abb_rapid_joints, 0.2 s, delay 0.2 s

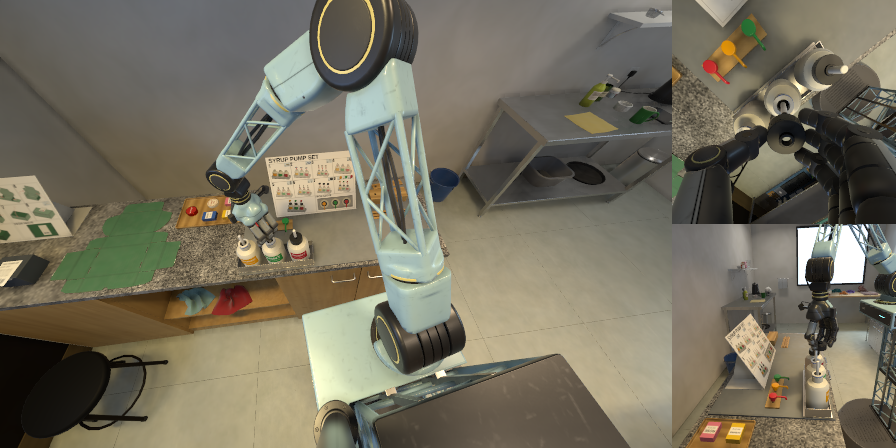R joints -4 34 40 114 -30 46 -158, 526 339 252, -3 -3 -100, -76 -65 5, 46, tips 0 -33 176, 30 27 177, 0 37 178, -30 27 177. Torso joints 660. Base. Camera 10 185 941, 56 -15 -81, -26 -97 0
MoveAbsJ [-4.3,33.6,40.2,114.1,-30.0,46.0,-158.2], vmax, fine, tool0;
g_MoveTo 46.4;
Set_thumb [0.0,-33.1,175.6];
Set_index [30.3,26.9,176.8];
Set_middle [0.0,36.6,178.2];
Set_ring [-30.3,26.7,177.0];
Set_torso [659.5];
Set_base [0.0,0.0,0.0];

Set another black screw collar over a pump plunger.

MoveAbsJ [-4.0,35.7,38.8,113.5,-31.6,45.5,-158.7], vmax, fine, tool0;
g_MoveTo 31.5;
Set_thumb [0.0,-25.7,173.9];
Set_index [30.3,27.3,176.9];
Set_middle [0.0,24.7,176.1];
Set_ring [-30.3,26.6,177.0];
Set_base [0.1,0.0,0.0];
